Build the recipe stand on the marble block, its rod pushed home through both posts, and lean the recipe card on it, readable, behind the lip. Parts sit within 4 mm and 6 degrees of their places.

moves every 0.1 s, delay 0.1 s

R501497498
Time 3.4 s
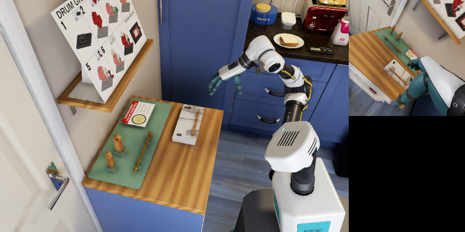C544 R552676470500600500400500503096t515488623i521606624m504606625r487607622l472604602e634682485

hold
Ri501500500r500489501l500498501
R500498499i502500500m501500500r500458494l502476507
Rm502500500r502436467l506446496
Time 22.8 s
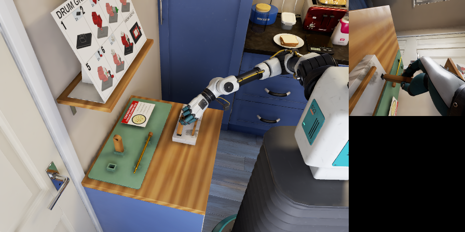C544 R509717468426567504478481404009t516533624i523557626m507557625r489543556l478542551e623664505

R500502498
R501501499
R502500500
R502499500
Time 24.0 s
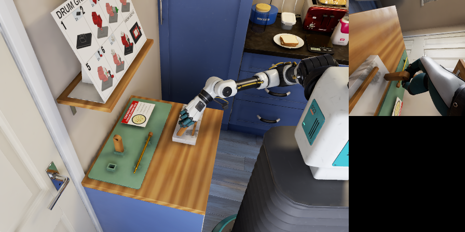C544 R508719467433574510477492403000t517543621i523553624m506550622r489543556l478542551e622676497

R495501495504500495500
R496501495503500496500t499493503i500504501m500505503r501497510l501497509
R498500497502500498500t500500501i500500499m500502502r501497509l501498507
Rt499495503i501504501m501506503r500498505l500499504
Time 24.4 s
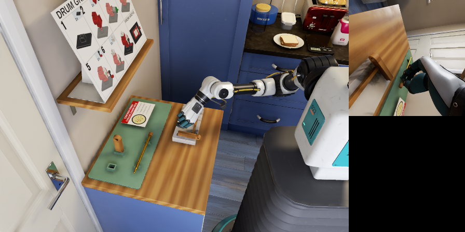C544 R506720465439577515476500403000t516542622i523552625m505550623r490542557l478541552e618685489

Rr500500502l500500502
R501499499t499490501i501510501m501511501r500500502
R505500497t500480500i500519500m500520500r500500502
R511500495501501500500t500479500i500520500m500520500r500500502l501500501
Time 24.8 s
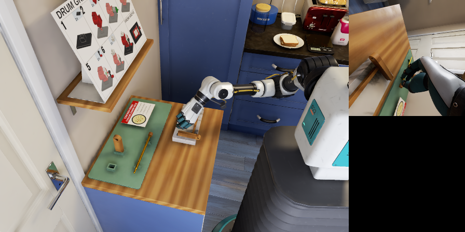C544 R506720465439578516476501403005t515537625i524557625m506557625r490540564l478539558e618685489

R522501493501502501500t500485500
R531503490500502501500m500506500
R534503489499502501500i500502500
R532503489
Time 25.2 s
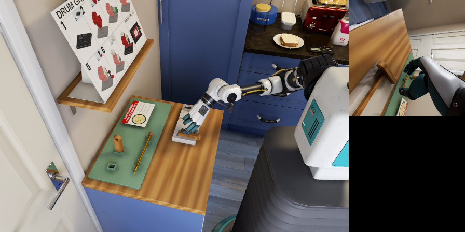C544 R515721463439577518473501404044t515517625i524576625m506577626r490540566l479539559e627679493

R522502491
R512501494
R505500497500500500500
hold
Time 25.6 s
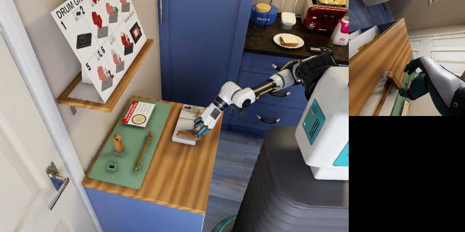C544 R526722460438577518472500404046t515516625i524577625m506577625r490540566l479539559e635671497

hold
hold
hold
hold
R498500498
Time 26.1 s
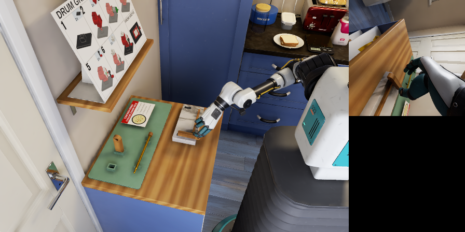C544 R526722460438577518472500404046t515516625i524577625m506577625r490540566l479539559e635670498

hold
R498500498
hold
hold
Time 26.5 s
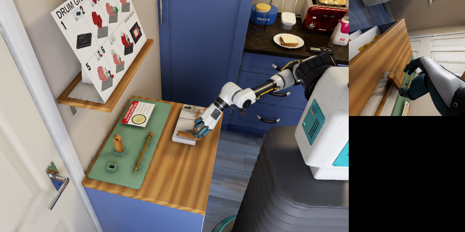C544 R525723460438577518472500404046t515516625i524577625m506577625r490540566l479539559e635671497

R497502500t500506500i500495500m500495500
R494506501
R490511502t500506500i500495500m500495500
R486515503t500505500i500495500m500495500
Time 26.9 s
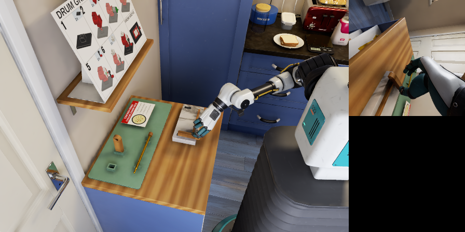C544 R524725460438577518472500404037t515521625i524573625m506573625r490540566l479539559e635674495

R484517504t500505500i500495500m500495500
R484517503t500505500i500495500m500495500
R488513502t500505500i500495500m500495500
R493507500t500505500i500495500m500495500
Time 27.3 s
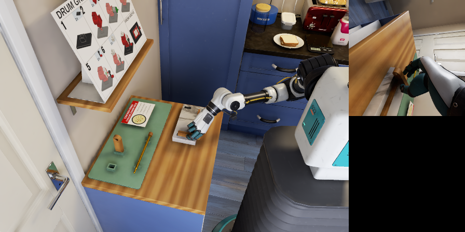C544 R518732462438577518472500404026t515527625i524567625m506567625r490540566l479539559e631686486

R497503500t500505500i500495500m500495500
Rt500505500i500495500m500494500
R500500500t500505500i500495500m500494500
Rt500505500i500494500m500494500
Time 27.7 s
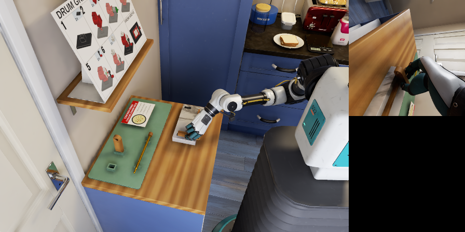C544 R516733462438577517473500404014t515532625i524562626m506561626r490540566l479539559e629688483

Rt500502499i500499499m500499499
Rt501508497i499497499m500496498r500500499l500500499
Rt501516494i499494497m499494496r500500497l500500497
Rt502519493i499491497m499491496
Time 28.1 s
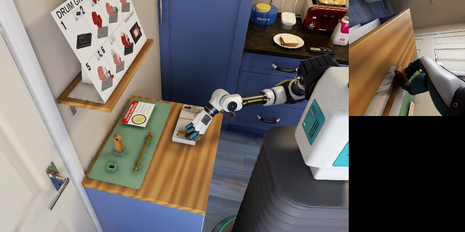C544 R517733462438577517473500404011t515534624i523560625m507559625r490540566l479539559e629688484

Rt501517494r500500497
Rr500500497l501501498
R500499499l501501498
R500494499r500500497l501501498
R501486500501500500500r500500497l500500498
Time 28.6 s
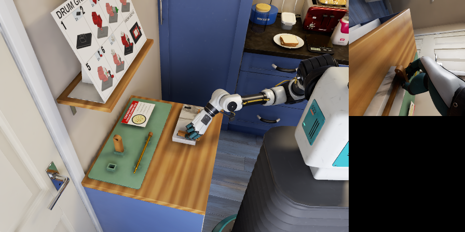C544 R516733462438577518472500404009t515535624i524560625m506559625r490540561l479540555e629688484

R503477503504498500500t501511496i499494498m500494497l500500498
R506472506508496500500r500501497l500500498
R510476508512494500500l500501498
R512484510515492499500
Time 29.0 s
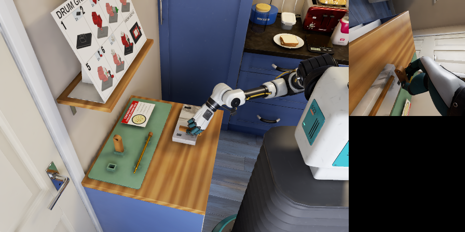C544 R518725464438576520475506403010t515535624i524560625m506559625r491540558l479540553e630679492

R512489511516491498500r499501499
R511490510516491498500
R509492509516491498500
R508493509517491498500r500501499l500501499
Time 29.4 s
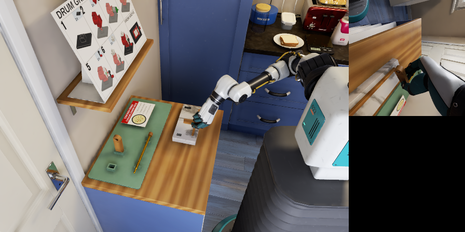C544 R524719470436571529488528405010t515535624i524559625m506559625r490542557l479541551e628662505

R505494508517491498500
R504495506516491498500
R502496506516491498500e507521491
R502497506516491498500e514547479
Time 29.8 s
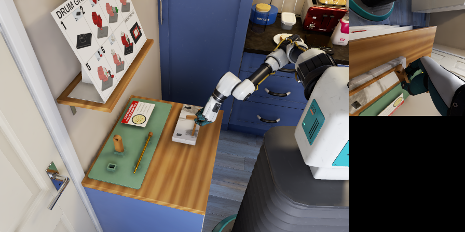C544 R526717474433564537501551414010t515535624i524559625m506559625r490542556l478542551e624650510

R501498504516491497500t500513496m499493497r500501500e513559469
R500499503517491497500t501514496i498493498
R499501503517491497500t501516495i498492498m499492497
R499501504516491497500t501517494i498491497m500491496
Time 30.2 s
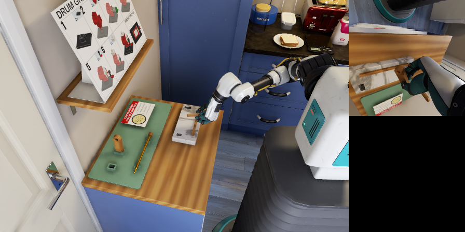C544 R527716477429557542514570430009t515535624i524560625m506559625r490543556l478542551e629674497

R498502503515492497500
R498503502514493498500
R498502500510495499500
R499501499506497499500t501514496i499493498m499493497
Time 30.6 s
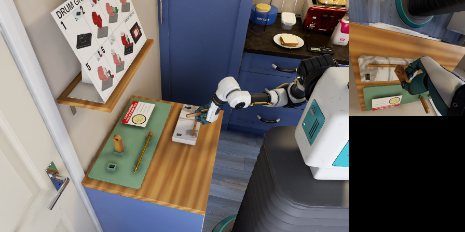C544 R527717479425550544525583449009t515535624i523559625m507559625r490543556l478542551e628692478

R499500499503499500500t501511497i500494498m499494498
hold
Rm500494497
hold
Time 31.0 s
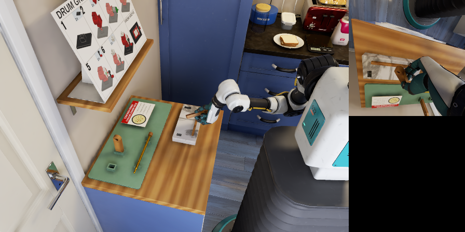C544 R526717479424547545526585455010t515535624i524559625m506559625r490543556l478542551e628696473

B500500501
B500503511
B499509528
B499514544
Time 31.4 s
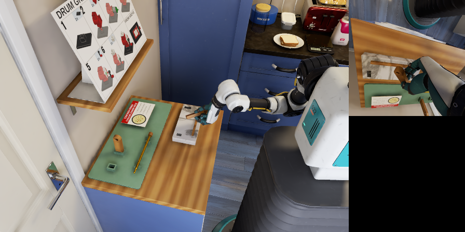C544 R525717478424547544527585455010t515535624i524559625m507559625r490543556l478542551e627696472

B499517553
B499516552
B499513542
B499508526
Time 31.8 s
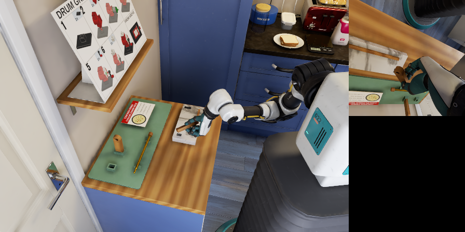C544 R513717457418547533533585460010t515535624i524559625m507559625r490543556l478542551e614697466

hold
hold
hold
hold
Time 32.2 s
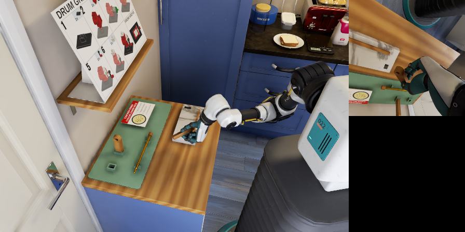C544 R510718451417547529535585461010t515535624i524559625m507559625r490543556l478542551e611696465

hold
R499498496
hold
hold
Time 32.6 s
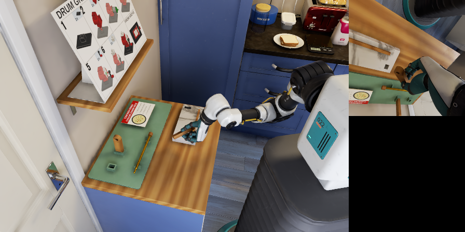C544 R510717450417547529535585461010t515535624i524559625m507559625r490543556l478542551e611696464

hold
R499499498498504501500
R499498497494509503500
R498497497489516506500
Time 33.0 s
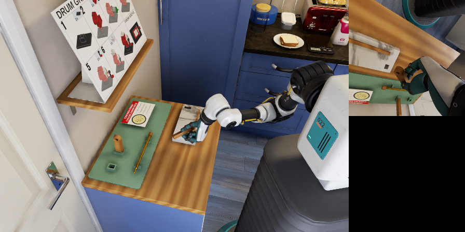C544 R510717451417547530533585459010t515535624i524559625m507559625r490543556l478542551e611696464

R497497497485522508500
R496497496481526509500
R496496496478528509500
R496496496478528509500
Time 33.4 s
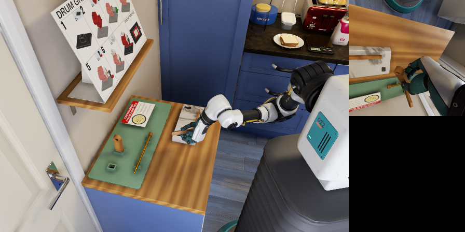C544 R509717450424547545508575435010t515535624i524559625m507559625r490543556l478542551e613696464

R495495497477529510500
R495495497476529510500
R496495498477528509500t502513496m499494498
R496495500476528509500
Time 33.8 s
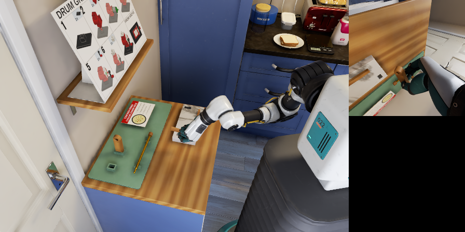C544 R508715450439556557467547418010t515535624i524559625m507559625r490543556l478542551e615696464

R495494501476528510500
R495494502476528510500
R496495503476528510500
R497495504476527511500
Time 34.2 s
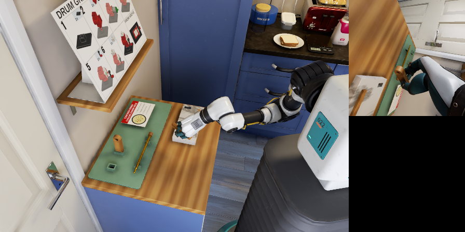C544 R507714451455569556430511430010t515535624i524559625m506559625r490543556l478542551e617696464

R497496504475527511500
R497496505475527511500
R497496505476527511500
R498498505476527512500
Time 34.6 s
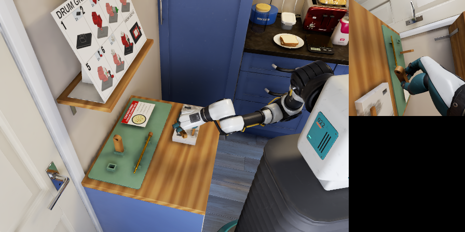C544 R506713453464582544409478466010t515535624i524559625m506559625r490543556l478542551e619695465

R499499506475528512500
R500499507475527512500
R500500507475526513500
R501501507475526514500
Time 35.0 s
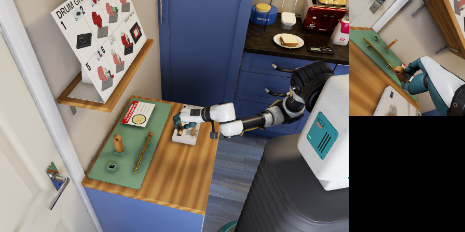C544 R506713456463589526410459515010t515535624i524559625m506559625r490543556l478542551e620696462

R501501508476526514500
R501502508476526514500
R502503507475525514500
R502503507475525515500
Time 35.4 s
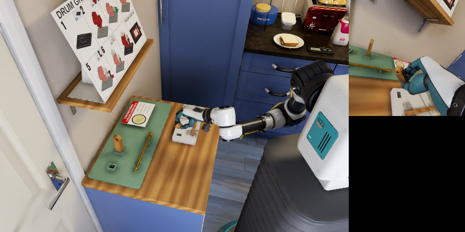C544 R506714459452587509435457562010t515535624i524559625m506559625r490543556l478542551e622698459

R503503508476525515500
R503504508476525516500
R503505507476525516500
R503506507476525516500
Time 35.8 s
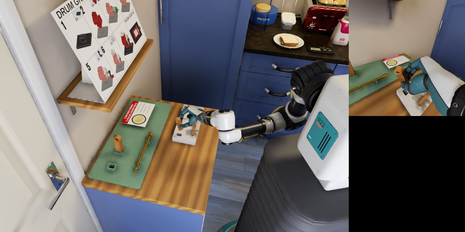C544 R507715463434576500472476593010t515535624i524559625m506559625r490543556l478542551e622699455

R504506507477525517500
R505508506479524516500
R504510505481522514500
R502512503488514509500
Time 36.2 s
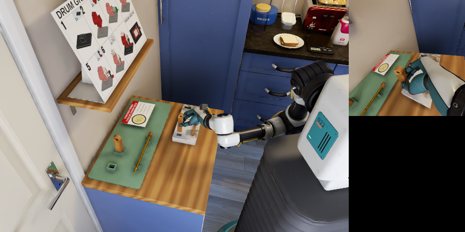C544 R508718466420560503506504600010t515535624i524559625m506559625r490543556l478542551e622701450

R501512501495506504500
R500508499
hold
hold
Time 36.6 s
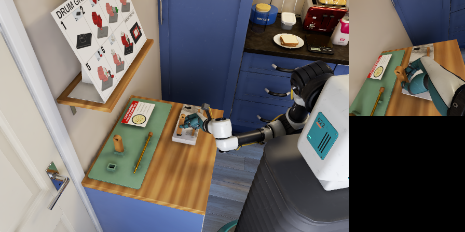C544 R509723468415551509522521595010t515535624i524559625m506559625r490543556l478542551e622703447

hold
R500500499501500499500
R499502499502500499500
R499503499
R499502499
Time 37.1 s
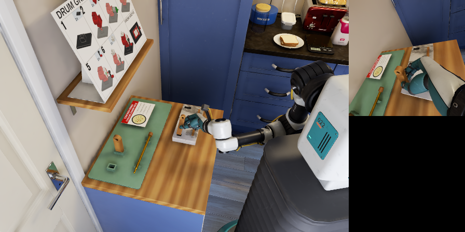C544 R509724468415552509523519596010t515535624i524559625m506559625r490543556l478542551e622703447

R500502499
R502501500
R503500501
hold
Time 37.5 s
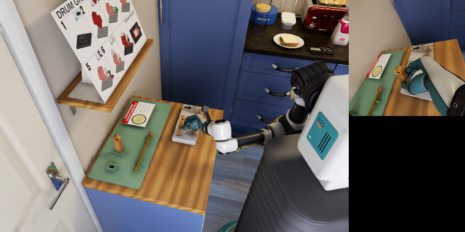C544 R509725468415552510522519596010t515535624i524559625m506559625r490543556l478542551e622703447

R500499499502500498500
R498499497505500495500
R496499495507500493500
R494499495507500492500
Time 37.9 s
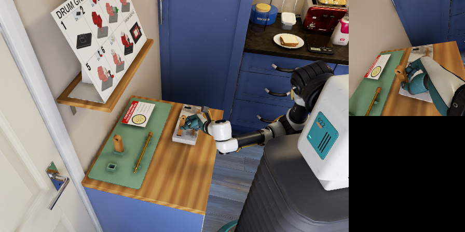C544 R509725468417554511523515596010t516535624i524559625m506559625r490543556l478542551e621703446

R495500495507500491500t500512496i498494498
R495500495507500492500
R495501495506500494500
R497502496504500496500
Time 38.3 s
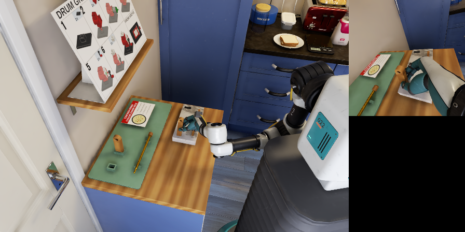C544 R508726466424563517524502597010t515535624i523559625m506559625r490543556l478542551e616706439

R499504497
R499505499
R499505499
R500504499
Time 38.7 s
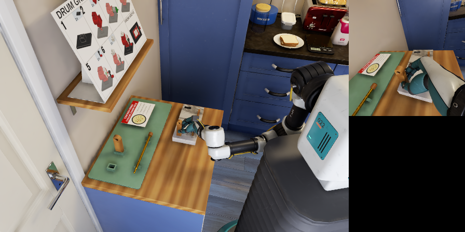C544 R507728466426565520524498597010t515535624i523559625m506559625r490543556l478542551e615706437

R500504499
R500503499
hold
hold
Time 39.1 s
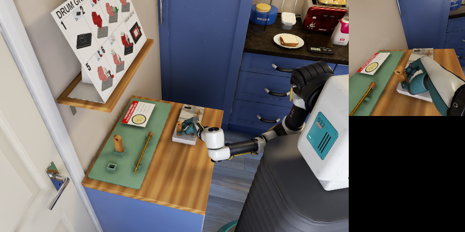C544 R507730466426564520524498597010t515535624i523559625m506559625r490543556l478542551e615706437

Rt500507498i500497499m500497499
Rt500501500i500499500m500499500
Rt500498500i500502500m500502500
Rt500496500i500504500m500504500
Rt500491500i500510500m500510500r500499502l500499501
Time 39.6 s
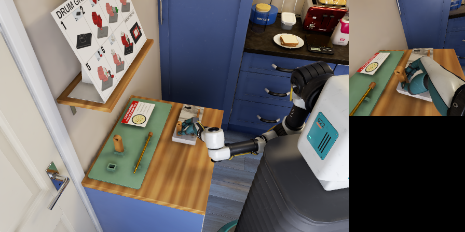C544 R507730466426564520524498597012t515533625i523560626m506560626r490543556l478542551e615706437

Rt500483500i500517500m500518500r500497503l500498504
Rt500486500i500514500m500514500r500498506l501497504
Ri500508500r500500505l501498505
Rr500500504
